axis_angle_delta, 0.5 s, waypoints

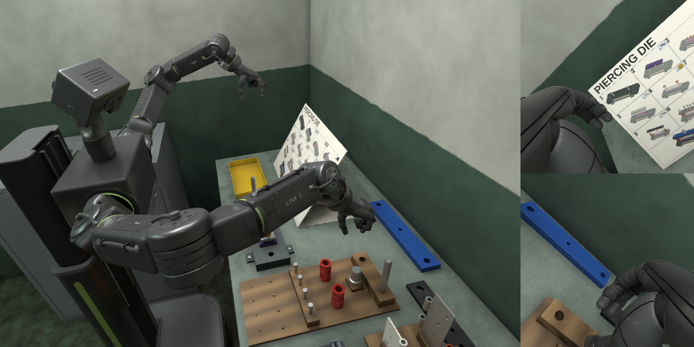R 631 -261 166, 0 0 -100, 100 1 0, 27, tips 12 19 105, 20 59 105, 6 59 105, -9 34 56, -18 33 50. L 500 328 334, 0 0 -100, -100 0 0, 65, tips 13 0 104, 20 -78 105, 5 -78 105, -8 -34 56, -18 -33 50. Base. Camera 357 -743 680, 11 83 -54, 98 -19 -9

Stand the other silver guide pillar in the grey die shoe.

right position: 4.6 -8.6 0.1; rotation: 0.68 -0.35 -0.64 0.5; thumb: 0.0 0.0 0.0; index: 0.0 -0.1 0.0; middle: 0.0 0.0 0.0; ring: 0.0 0.0 0.0; little: 0.0 0.0 0.0
left position: 0.0 0.0 0.0; rotation: -0.86 0.51 0.03 0.1; gripper: 6.5; thumb: 0.0 0.1 0.0; index: 0.0 -0.1 0.0; middle: 0.0 0.0 0.0; ring: 0.0 0.0 -0.1; little: 0.0 0.0 -0.1
base: 0.0 0.0 0.0
